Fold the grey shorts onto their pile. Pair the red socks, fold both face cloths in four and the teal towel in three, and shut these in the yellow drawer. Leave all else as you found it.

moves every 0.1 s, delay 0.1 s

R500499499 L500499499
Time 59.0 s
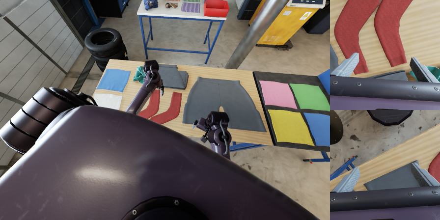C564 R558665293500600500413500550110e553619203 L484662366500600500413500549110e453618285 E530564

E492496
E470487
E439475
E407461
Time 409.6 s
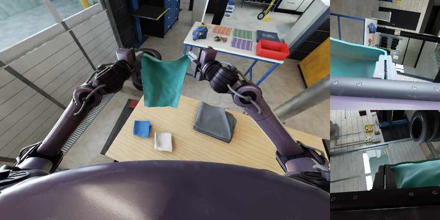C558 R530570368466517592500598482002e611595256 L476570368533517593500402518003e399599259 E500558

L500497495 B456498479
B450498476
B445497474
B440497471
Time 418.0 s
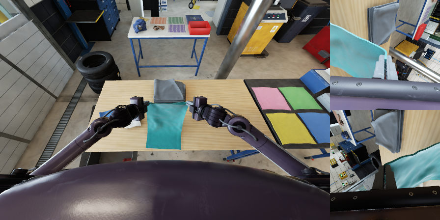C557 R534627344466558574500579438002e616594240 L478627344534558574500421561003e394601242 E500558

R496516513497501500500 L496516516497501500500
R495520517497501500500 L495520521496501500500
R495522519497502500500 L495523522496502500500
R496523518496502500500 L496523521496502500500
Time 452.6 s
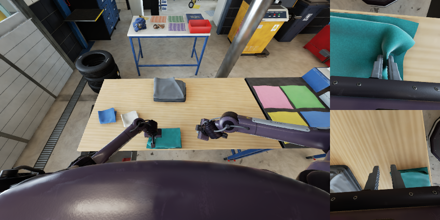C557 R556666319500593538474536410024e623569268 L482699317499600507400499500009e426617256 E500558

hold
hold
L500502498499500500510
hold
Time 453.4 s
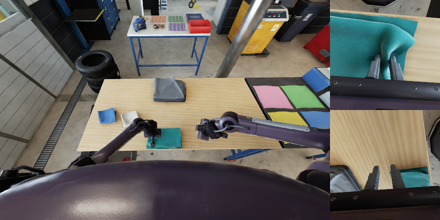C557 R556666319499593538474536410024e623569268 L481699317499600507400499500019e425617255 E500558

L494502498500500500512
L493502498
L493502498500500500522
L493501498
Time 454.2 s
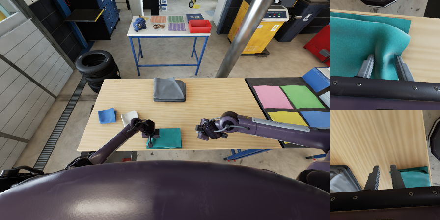C557 R556666319499593538474536410024e623569267 L478699317500600507400500500053e423616254 E500558

L494501499500500500507
R499499499 L494501499
L496501499
L496501499500500501500
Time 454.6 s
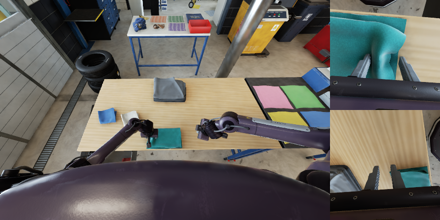C557 R556666319500593538474536410024e623569268 L476699317500600507400500500060e422616254 E500558

hold
hold
L498495499
L498490498500500502500
L499486498500500503500
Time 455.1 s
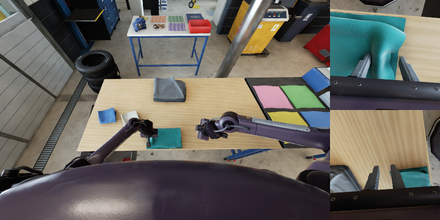C557 R556666319500593538474536410024e623569267 L476698317499600507400499500060e423616253 E500558

L501483498501500503484
L505485497
L510489496500499501467
L516493496
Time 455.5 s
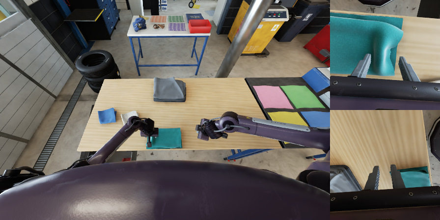C557 R556665319500593538474536410024e623569267 L478692316496600507400496500048e426618251 E500558

L519496496500500500470
L519502496
L517508496500500500494
L511513497
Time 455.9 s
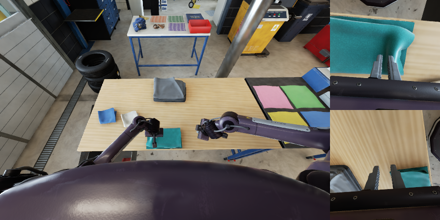C557 R556666319500593538474536410024e623569267 L487692314495600507400495499003e430618253 E500558

L505515498500500499495
L501514499
L500510499
L500505499
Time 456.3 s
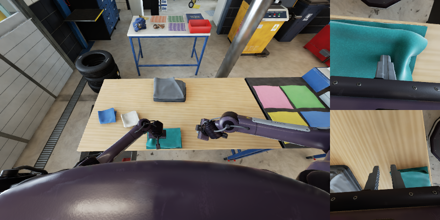C557 R556666319500593538474536410024e623569267 L489698314496600507400496499000e430618256 E500558

hold
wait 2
L499500499
L499501499
hold
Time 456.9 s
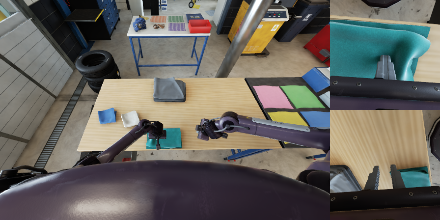C557 R556666319500593538474536410024e623569267 L489699314496600507400496499000e429618256 E500558

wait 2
L500501499
hold
L499500499500500500511
L497500499
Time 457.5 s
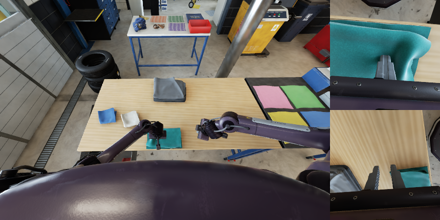C557 R556666319500593538474536410024e623569267 L489699314496600507400496499000e430618256 E500558

L495500499500500500520
L493500499
L493500499500500500529
L494500499
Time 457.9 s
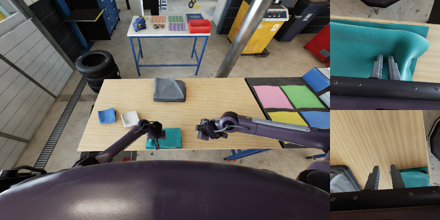C557 R556666319500593538474536410024e623569268 L487699314496600507400496499024e428617256 E500558

L493501499500500500514
L493501499
L493501498500500501510
L493501498
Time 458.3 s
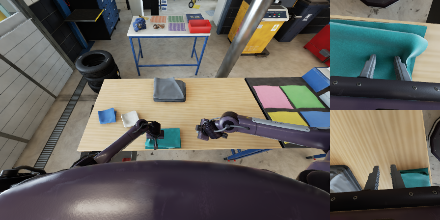C557 R556666319499593538474536410024e622569268 L485699314496600507400496499047e427617255 E500558

L493502499500500500510
L492502499
L492501499500500500510
L492501499
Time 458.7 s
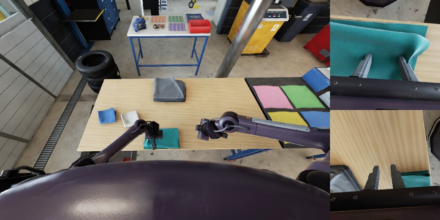C557 R556666319499593538474536410024e622569268 L482699315496600507400496500065e425617254 E500558

L492501499500500500510
L493501498
L493502498500500501510
L493501499
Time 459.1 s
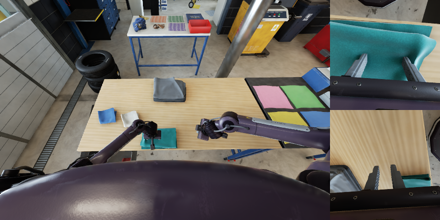C557 R556666319499593538474536410024e623569268 L480699314496600507400496500084e424617254 E500558

L493501499500500500500
hold
hold
hold
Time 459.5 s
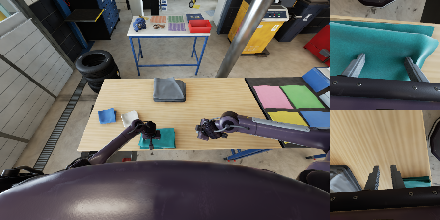C557 R556666319499593538474536410024e623569268 L479699314496600507400496500084e423617253 E500558

L498495499501502500500
L496490499503505500503
L495484499504508501500
L495477499505510501504
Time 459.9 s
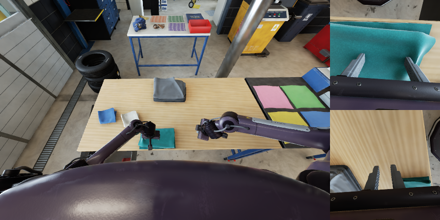C557 R556666319499593538474536410024e623569267 L478694314496599511400496507085e420616252 E500558

L496474499506511500500
L496476499506511500505
L497481499504509500500
L498486499503507500500
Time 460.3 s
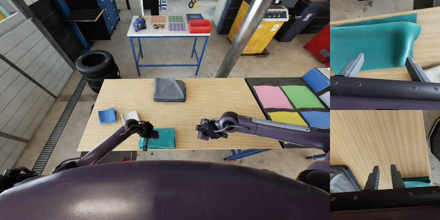C557 R556665319500593538474536410024e623569268 L477684314499598520403494522090e414613251 E500558

L499493499
L499498499
hold
hold
B497501500
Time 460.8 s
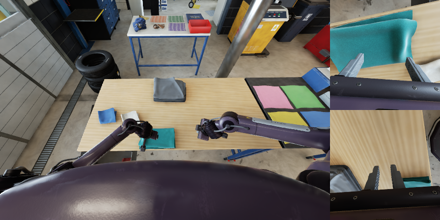C557 R556666319500593538474536410024e623569267 L476682314499598521403494525090e413613250 E500558

B486505500
B472509500
B460513500
B451516500
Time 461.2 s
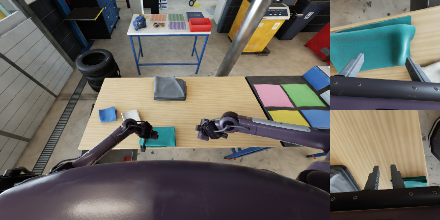C558 R555666317499593537474536410024e621568261 L476683312499598520403494525090e410613244 E500558

B447518500
B448518500
B453516499
B463513499
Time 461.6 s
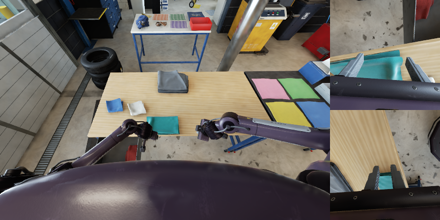C557 R556665319500593538474537411024e622569267 L477682315499598521403494525090e413613250 E500558

B476508500
B490503500
hold
hold
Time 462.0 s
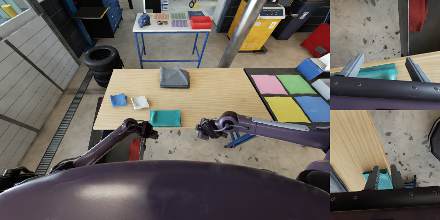C557 R556665320500592538474537411024e623569270 L477682316500598521403494525090e414613253 E500558

hold
hold
hold
hold
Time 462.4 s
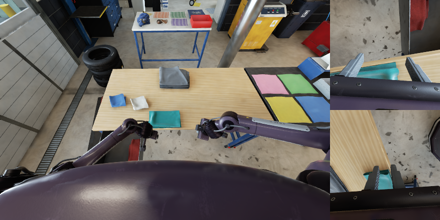C558 R556666319499593538474536410024e623569267 L476682314499598521403494525090e412613249 E500558

hold
hold
hold
hold
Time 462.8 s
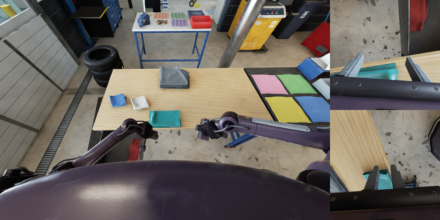C557 R556666319500593538474536410024e623569268 L476682314499598521403494525090e413613250 E500558

R499499498e500506495
Re501513488
Re500515486
Re499515486
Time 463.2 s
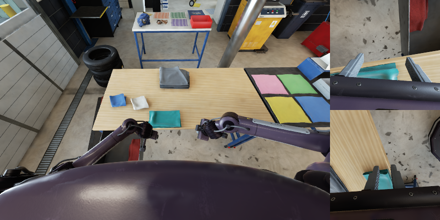C557 R556666319499593538474536410024e623573263 L476682314499598521403494525090e413613250 E500558

Re499516486
Re498516485
Re497516484
Re496517484
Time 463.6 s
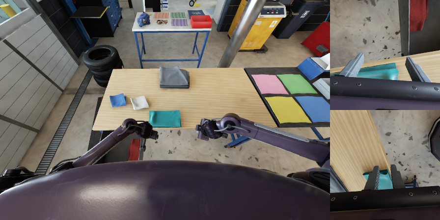C557 R556666319499593537474536410024e622580256 L476682314499598521403494525090e413613250 E500558

Re495518484
Re494518483
Re492519482
Re490520481
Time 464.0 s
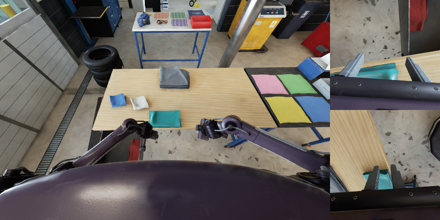C557 R556665319499593538474536410024e620587248 L476682314499598521403494525090e413613250 E500558

Re488520480
Re486521479
Re483522478
R499499499e480522477
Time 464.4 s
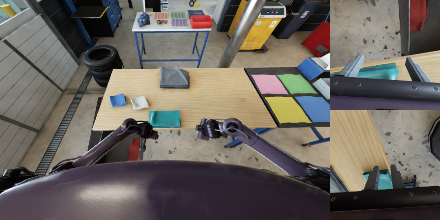C557 R556666319499593537474536410024e614596239 L476682314499598521403494525090e413613250 E500558

Re478522476
Re475521477
Re473520477
R500499500e472518478
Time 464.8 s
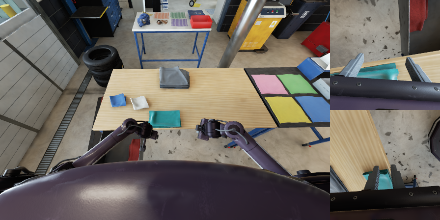C557 R556666319499593537474536410024e603605228 L476682314499598521403494525090e413613250 E500558

Re480512486
hold
hold
hold
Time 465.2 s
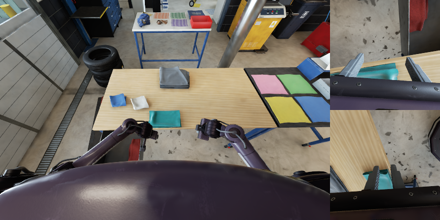C557 R556666319499593537474536410024e598608224 L476682314499598521403494525090e413613251 E500558

R499499499501500500503 L500499500502503500500
R498499500502499500510 L500499501505506501503
R496500501504498501500 L499500503507510501500
R495501502505497501516 L499500505509512501504
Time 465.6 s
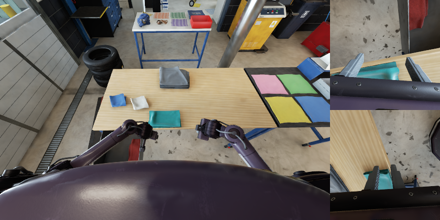C557 R555666320499592539475538411024e602606224 L477682315500597526405492531090e407609254 E500558

R494502502505497501500 L500500505510513501500
R493502502505497501508 L500500504510514501505
R493502502505497501500 L500500505510514501500
R492503502505497501506 L500500505510513501500
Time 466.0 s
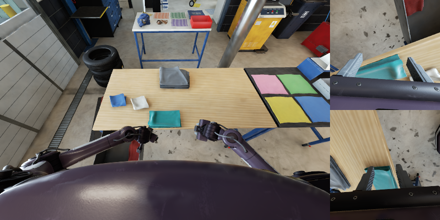C557 R553667321496589546478544413046e608601225 L476683318504592539414484548095e398600261 E500558

R491504502505497501500 L500500505510513501500
R491505502505497501506 L501500505510513501503
R490505502505497501500 L501501505510513501500
R490505502505497501506 L501501505511514501500
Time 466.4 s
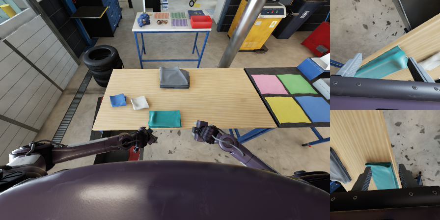C557 R549669322492585552482550415058e610600227 L477683320512585551425474561098e395594265 E500558

R489506503505497501500 L501500505511514501500
R489506503504497501506 L501500504510513501500
R488506502504497501500 L501500505510513501500e500496507
R488506502505497501509 L501501505510513502505
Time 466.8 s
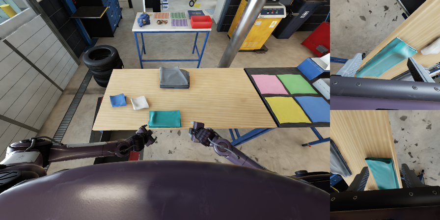C557 R544672324488581557485555418070e609601229 L478684323522577560440462571098e394592268 E500558

R487506503507498500500 L501501505510510506500
R486507503509498498510 L501501504510506510507
R484508503510498497500 L501501505511505511500
R482509504511499497509 L502501505511505512510
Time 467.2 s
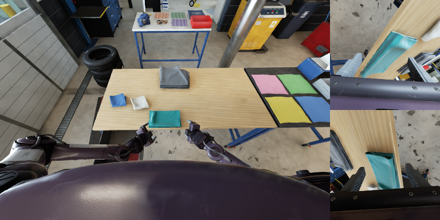C557 R538675326487574566489565424089e605605230 L478684325523570568455446571098e397594270 E500558

R481510504511499497500 L502501505511504512500
R481511504510498497510 L503502505511504512512
R483513504510498497500 L503503506511505512500
R485514505510499497500 L503504507510505512500
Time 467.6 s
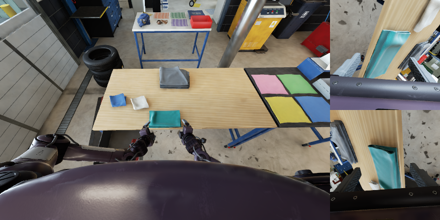C557 R529681328489562577495577437108e595612232 L479685329516560579474426562110e405599273 E500558

R488517508508501496500 L502507509508503512500
R490520511505502495500 L501511512505501513500
R492524514503503495500 L500518515502499513500e526510507
R495528516502504495500 L500524517501499512500e528511506
